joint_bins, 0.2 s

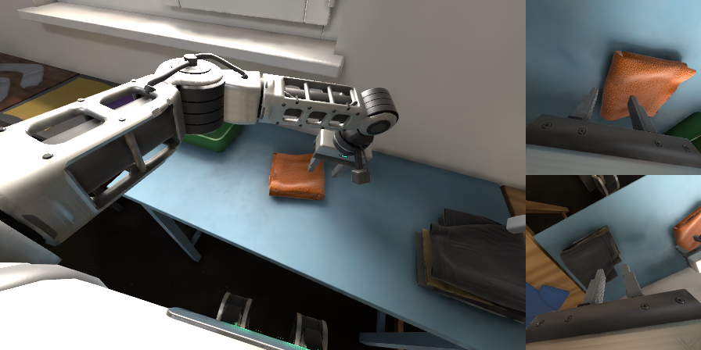R joints 116 91 -98 139 -82 91 -110, 299 -302 983, 19 9 -98, 34 93 15, 30. L joints 83 -5 -98 67 74 -88 79, 478 -52 831, 16 18 -97, -10 98 17, 54. Torso joints 366. Base. Head 14 52. Camera 113 18 1233, 60 15 -78, 25 -97 0

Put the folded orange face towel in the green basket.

129 128 129 128 129 129 128 70 126 126 124 125 128 133 128 124 127 128 128 128 128 128
